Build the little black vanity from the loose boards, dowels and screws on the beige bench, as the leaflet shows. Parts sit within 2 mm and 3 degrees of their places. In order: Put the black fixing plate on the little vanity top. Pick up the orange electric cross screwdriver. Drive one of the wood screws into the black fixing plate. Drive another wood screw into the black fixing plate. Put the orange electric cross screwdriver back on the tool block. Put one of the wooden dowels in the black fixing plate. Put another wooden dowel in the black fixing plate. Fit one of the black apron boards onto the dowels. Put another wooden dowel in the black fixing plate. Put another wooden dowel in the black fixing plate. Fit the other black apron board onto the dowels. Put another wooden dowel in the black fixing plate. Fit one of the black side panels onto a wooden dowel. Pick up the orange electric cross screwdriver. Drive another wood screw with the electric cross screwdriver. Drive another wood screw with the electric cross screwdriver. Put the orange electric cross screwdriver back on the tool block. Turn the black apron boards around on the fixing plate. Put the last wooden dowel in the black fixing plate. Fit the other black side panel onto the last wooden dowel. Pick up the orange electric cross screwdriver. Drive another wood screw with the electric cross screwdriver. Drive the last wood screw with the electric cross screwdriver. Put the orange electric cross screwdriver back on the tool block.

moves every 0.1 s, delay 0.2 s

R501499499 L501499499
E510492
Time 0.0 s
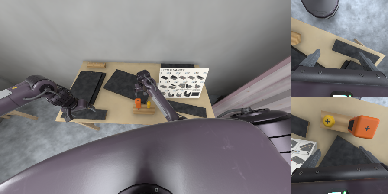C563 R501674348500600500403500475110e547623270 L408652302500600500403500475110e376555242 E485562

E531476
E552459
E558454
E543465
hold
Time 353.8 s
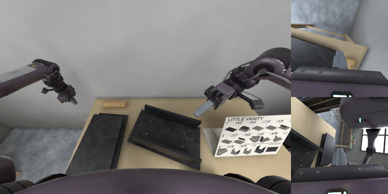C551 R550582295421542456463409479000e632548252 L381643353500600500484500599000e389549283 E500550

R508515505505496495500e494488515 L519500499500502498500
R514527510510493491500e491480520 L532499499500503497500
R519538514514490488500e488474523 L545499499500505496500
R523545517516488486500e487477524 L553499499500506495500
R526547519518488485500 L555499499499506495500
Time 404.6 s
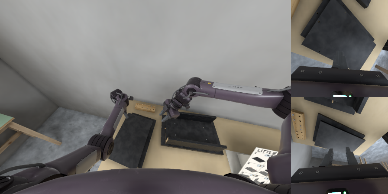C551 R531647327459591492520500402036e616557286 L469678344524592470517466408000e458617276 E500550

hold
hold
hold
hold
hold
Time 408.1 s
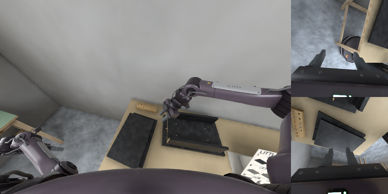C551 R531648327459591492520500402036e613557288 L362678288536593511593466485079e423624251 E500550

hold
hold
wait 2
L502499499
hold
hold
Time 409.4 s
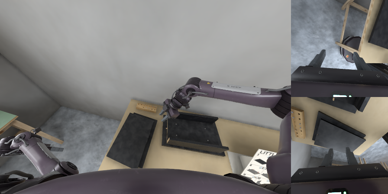C551 R530648328459591492520500402036e613557288 L362678288536593512593466485079e423624250 E500550

R501524499e498523502 L501524499e500520503
R501523499e498522501 L501522499e500520502
R501521499e499521501 L501520499e499520502
R501519498e499520501 L501519499e499520501
R501518499e499520501 L500518499e499520501
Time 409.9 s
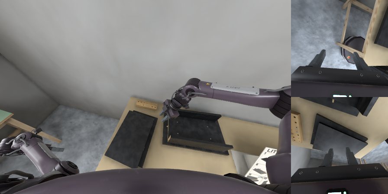C551 R530650327459591492520500402036e612558288 L362680288536593512593466485079e423624251 E500550

R501519499e499520501 L500519499e499520501
R501520499e499521501 L501519499e500520501
R501520499e499521501 L501519499e500520501
R501519499e499520501 L501519499e500520501
R501517499e499519501 L501517499e499520500
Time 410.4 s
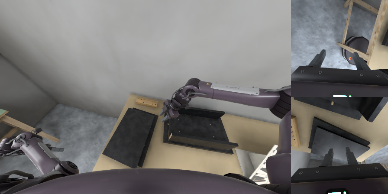C551 R530649327459591492520500402036e613558288 L362680288536593512593466485079e423624251 E500550

R501512499e500516500 L501511499e499519498
Re500509500 L500504499e499511499
hold
hold
hold
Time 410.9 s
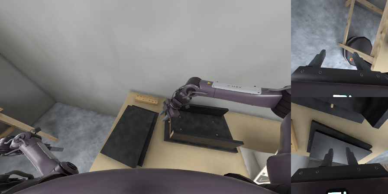C551 R531647327459591492520500402036e613557288 L362678288536593512593466485079e423624250 E500550

hold
hold
hold
Le507501505
Le510502507
Le509501507
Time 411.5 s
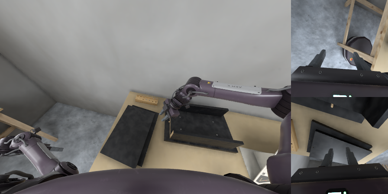C551 R531648328459591492520500402036e613557288 L362678288536593511593466485079e423624250 E500550

hold
Le506500507
R500500499500500500540 L501500499
R497502497502497500540 L503500498502505501500e506501505
R492505493505492499540 L504500496504512502500
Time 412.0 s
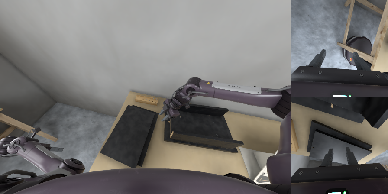C551 R530648328459591492520500402036e613557288 L362678288536593512593466485079e427625253 E500550

R484510488508486498539 L506500493506522503500
R477514485512480497500 L508500489509531504500
R473516482514476497500 L511501487511538504500
R470517481515474497500 L514500488512541504500
R470518481516474496500e470503520 L518499492512541503500
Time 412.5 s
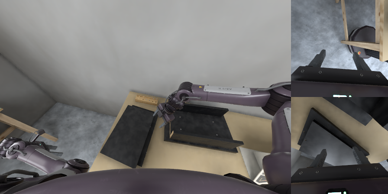C551 R522653322464593496544513411076e608558292 L365678284535593508581475446079e432626253 E500550

R470518481516474496500 L524498498512542503500
R471517482515475497500 L532496508512542503500
R473516483514477497500 L539494517512542502500e530499511
R479512487511482498500 L535494517510534501500e525497515
R486508491507488498500 L518497508505517500500
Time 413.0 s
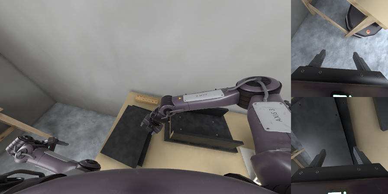C551 R505663313470595507581529450080e593561302 L379678285533594502516497401079e444627253 E500550

R493503495504494499500 L505499501
L500499499
L500499499500500500500
R502500499
hold
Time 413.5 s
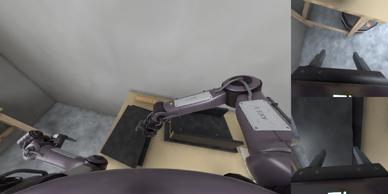C551 R499666310471595511589531466080e585563305 L385677288533594501492503400079e451626257 E500550

hold
hold
R501499500
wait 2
R502500499
hold
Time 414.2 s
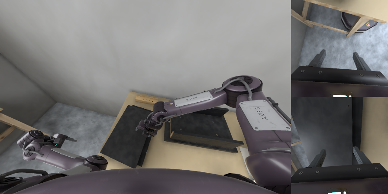C551 R499666310471595511589531466080e585563305 L385677288533594501492503400079e451626257 E500550

hold
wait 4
L502499501
L502499503500501500500
L503500507500502501500
L505500510500502501500
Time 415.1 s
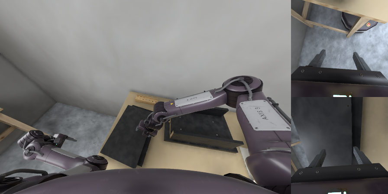C551 R500666310471595511589531466080e585563305 L385677289533594500492503400079e451626257 E500550

L507501513499503501500
L508501516499504502500
L510501519499505503500
L513502522499506502500
L516502524499507502500
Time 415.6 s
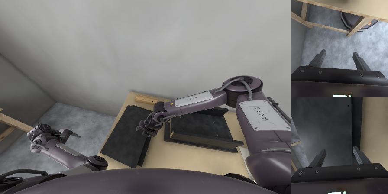C551 R500666310471595511589531466080e585563305 L388677296530595497486501401079e451627256 E500550

L519503526499507503500e501499502
L524504527499507503500
L528505528499508503500
L532506527499509504500
L537507526499510504500
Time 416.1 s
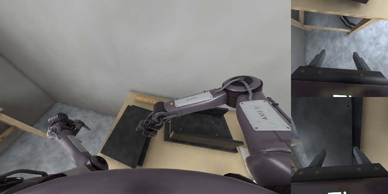C551 R500666310471595511589531466080e585563305 L399680311525596491472498404079e451627256 E500550

L542509525499510503500
L546510522499510503500e502500502
L546508522501512504500e501499503
L535494535507515507500
L516472554515520511500
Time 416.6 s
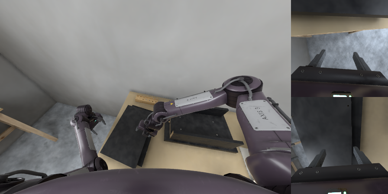C551 R499666310471595511589531466080e585563305 L421685325515598484455493411079e451627254 E500550

L504454567521524514500
L505446569523526515500
L513445563522528515500
L521447554520530515500
L528450545518531516500
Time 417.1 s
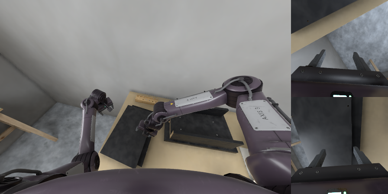C551 R499666310471595511589531466080e585563305 L430666356490598515422502438079e442625260 E500550

L532457536516531516500
R500499499 L531465526513532517500
L528473518511532518500e467482511
L524482511509532519500
L523491505507531518500
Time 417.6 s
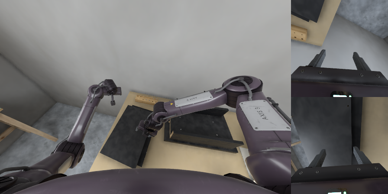C551 R499666309471595511589531466080e585563305 L446643377482584552402484492079e425617270 E500550

L521500498505530516500e466474507
L517508491503529515500e466472506
L510517484500528514500e468472503
L503524478497526513500e472473500
L500526474494523509500e476472501
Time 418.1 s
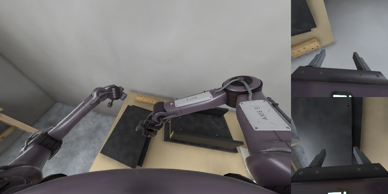C551 R499666309471595511589531466080e585563305 L457643377493573568422453542079e406604273 E500550

L505520476492517499500e482471506
L510512479489509490500e488471511
L508507479485503487500e492472513
L502505477482500487500e494473512
L496504474481497489500e495475510
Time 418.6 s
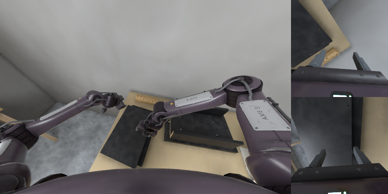C551 R499666310471595511589531466080e585563305 L460654365513582556440461570079e393588275 E500550

L490502472480494491500e495476508
L486500471480492493500e496478506
L484498471480490494500e496480504
L483496472481489495500e497482503
L483494474482489497500e497483502
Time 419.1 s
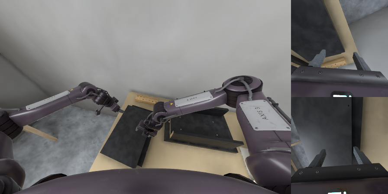C551 R499666309471595511589531466080e585563305 L455656350525593526429499571079e389574278 E500550

L484493476483489498500e498485502
L486493477485489498500e498487501
L488492480487490499500e499490501
L489492482488491499500e499490500
L491493485490492499500e500493502
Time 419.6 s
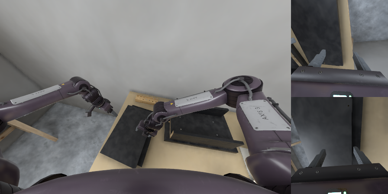C551 R499666309471595511589531466080e585563305 L445653337527596501417523550079e386565278 E500550

L494494488492494500500e501496502
L496495491494495500500e501496502
L498496495497497500500e501496502
L499498497
hold
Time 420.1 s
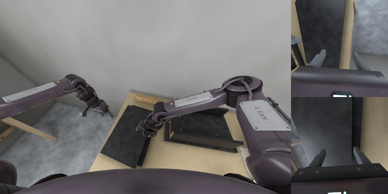C551 R499666309471595511589531466080e585563305 L441650331529595490411531534079e385561277 E500550

L501499498500500500500
hold
L501499499
R501499499500499500500 L503502499
R501499498 L507506497
L513513496
R500499498 L520520494
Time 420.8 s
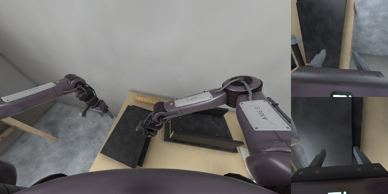C551 R499666309471595511589531466080e585563305 L441650330529595489411531534079e385561277 E500550

L524524493
R501499499 L524525493
L521521494
L515515495
L508508497
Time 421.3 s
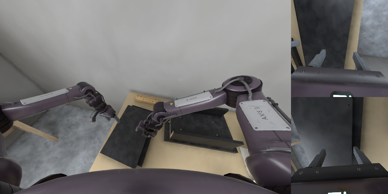C551 R499666309471595511589531467080e585563305 L451662327529595489411531534079e389566281 E500550

L504502498
hold
hold
hold
R501503499 L501503499
R500508499 L501508499
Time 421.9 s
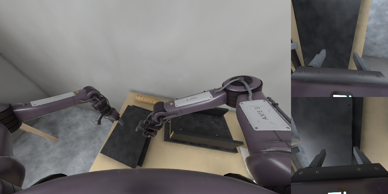C551 R499666309471595511589531467080e585563305 L455666326529595489411531534079e391569283 E500550

R500514499 L502513498
R500517500 L503517498
R500519500 L503519499500500501500
R499518500500501501500 L502518499
R500514500 L502514498e507503507
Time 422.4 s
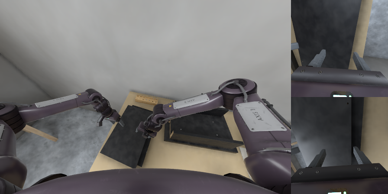C551 R499672309472595511589530467080e584567305 L456672326529595489411531534079e392572284 E500550

R500510500 L502510498e505502505
R499507499 L502506499
R499503500 L502504498
hold
R500500499
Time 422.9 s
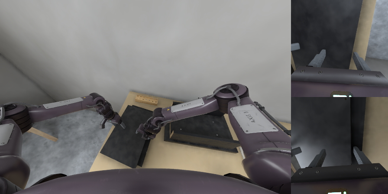C551 R498679310471595511589531466080e582571304 L456679326528595489411530534079e395574285 E500550

hold
hold
hold
R498499500 L504499498
R496499501 L506499497
R495500501 L507499496
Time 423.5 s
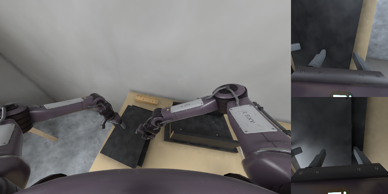C551 R498680310471595511589531466080e581572304 L457680326528595489411530534079e395574285 E500550

R493499502 L510499495
R490499503 L512499494
R489499504501500502500 L514498494
R489498504 L514498494
L514498494498501496507
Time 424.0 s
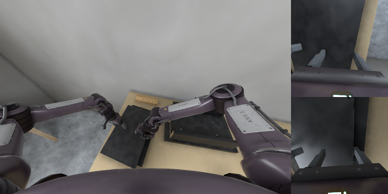C551 R497680310474596510590528466082e579572305 L458680326526596490410528534082e396574286 E500550

hold
hold
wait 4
R488495504 L514496494
R487491505 L516492493
R485484502 L517485490
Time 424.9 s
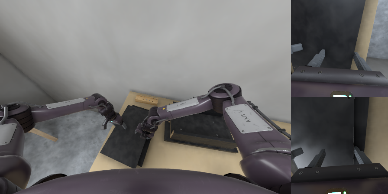C551 R497680310476597509590526465083e577572306 L458680325525596490410527534082e396575286 E500550

R484477496503500506506 L517479484
R484475486 L518478474
R484477476 L518481463
R484479470 L517484457
R484481468 L517486456
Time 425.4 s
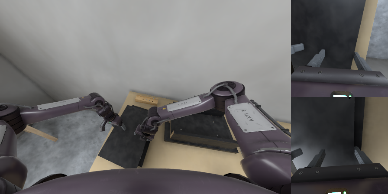C551 R497674304477597509591525466084e578570305 L458673319524597491409525533084e392572283 E500550

R485484473502501507500 L516489462
R486487482 L516491471
R486490492 L516493481498501494500
R486492500 L516495488
hold
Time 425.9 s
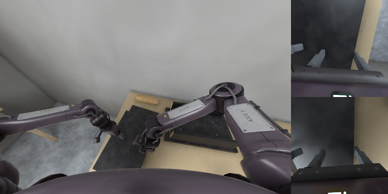C551 R497669288476597509590525466084e578571306 L458668304524597491409526534083e385570274 E500550

hold
hold
B499500500
B498500499
B496500498
B495500496
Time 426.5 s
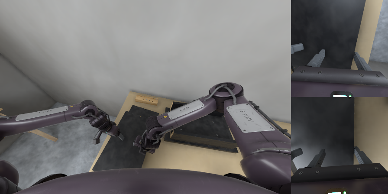C551 R497669287476597509591525466084e578571305 L458668303524597490409526533083e385570273 E500550

L516497493 B493500495
B492500495
B491500495
B491500494
B491500494
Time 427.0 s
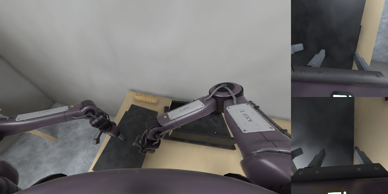C551 R497669287476597509591525466084e578571305 L458668303524597490409525534083e384570273 E500550

B490500494
B490499494
B490499493
B491500494
B491500494
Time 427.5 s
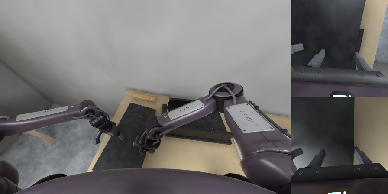C551 R497669287476597509591525466084e578571306 L458668303524597490409526534083e385570273 E500550

B492500495
B493500496
B495500497
B496500497
hold
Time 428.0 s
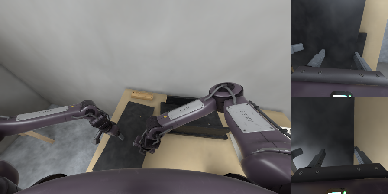C551 R497669288476597509591525466084e578571306 L458668303524597490409525534083e385570274 E500550

hold
B499500500
B498500499
B496500497
B495500496
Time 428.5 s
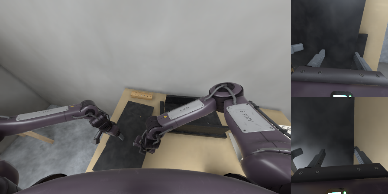C551 R497669288476597509591525466084e578571305 L458668303524597490409526534083e385570273 E500550

B493500496
B492500495
B491500494
B491499494
B490499494
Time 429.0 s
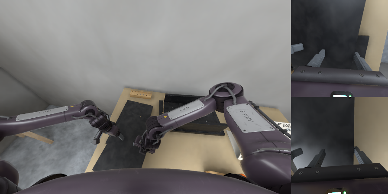C551 R497669287476597509591525466084e578571306 L458668303524597490409525534083e385570273 E500550

B490500494
B490500494
B490500494
B491500494
B492500494
